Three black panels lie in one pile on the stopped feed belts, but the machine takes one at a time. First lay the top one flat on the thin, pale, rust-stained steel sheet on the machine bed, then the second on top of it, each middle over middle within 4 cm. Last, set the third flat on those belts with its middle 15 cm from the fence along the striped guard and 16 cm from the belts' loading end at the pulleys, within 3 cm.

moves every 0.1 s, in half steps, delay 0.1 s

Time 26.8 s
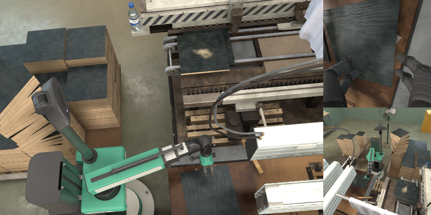C563 R536942369506594465484535592081t518451647i518548647m482549646r482452646e509885382

R486490520489492498500t500511500i500490500m500489500r500511500
R477484531482488496500t500512500i500489500m500488500r500512500
R472478540476484494500t500509500i500489500m500488500r500512500
R469474545474482492500t500511500i500488500m500488500r500512500
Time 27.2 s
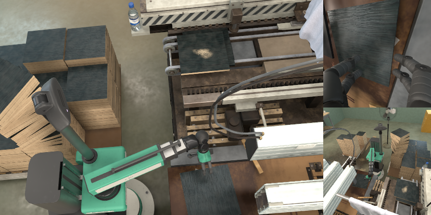C563 R532940374511589456478545586062t518462647i518540647m482539646r482461646e501885392

R467472546474480492500t500511500i500488500m500489500r500511500
R469470549476482492500t500508498i500489497m500489498r500511498
R469468551475482490500t500503500i500497500m500498500r500502500
R469468551477482489500t500507498i500490497m500492498r500508498
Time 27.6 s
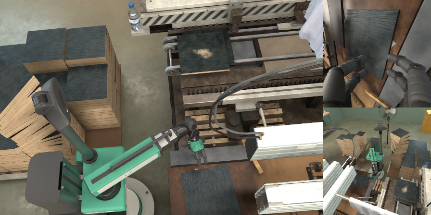C563 R526933384524578442470563572037t518473646i518526646m482526646r482474646e489885408

R468466554477482489500t500516495i500478493m500479493r500521493
R467462556476482487500t500503499i500495499m500495499r500505499
R468462558478482487500t500494503i500508503m500507503r500493503
R466460561478482487500t500490504
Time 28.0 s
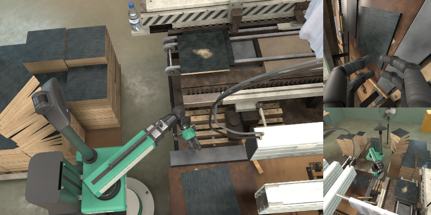C563 R519924397540564434467577555017t518482644i518515643m482515643r482485643e475885421

R468458565478482487500r500492502
R465456568479482484500
R464456570481482483500
R463456575481482483500
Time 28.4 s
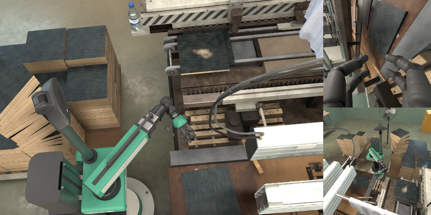C563 R512914412556548432470588537035t518474647i518525647m482525647r482475646e461885435

R464454579481480483500
R464454583481480483500
R462454584483480483500
R463456586485480482500
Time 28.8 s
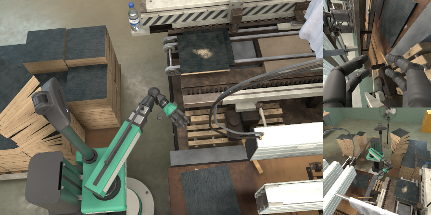C563 R504903430571530436477595520036t518474647i518526647m482525647r482474646e448885448

R465458587487480481500
R468460588488480483500
R468462588490480484500
R471464591491480486500
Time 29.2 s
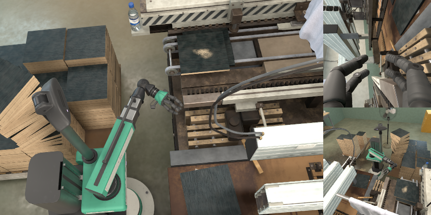C563 R497894450583514446488599508036t518474647i518526647m482525647r482474646e436885461

R472468595493480487500
R475470596495480487500
R477472595494478489500
R477476597495478491500
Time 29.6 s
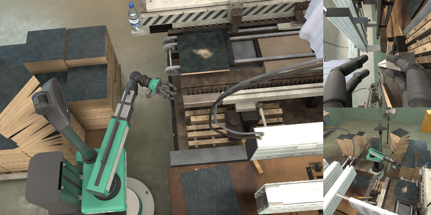C563 R491887472591503459498600501036t518474647i518526647m482525647r482474646e428885474

R477478597497478491500
R478482599499478490500
R478484599499478492500
R478490599499480496500
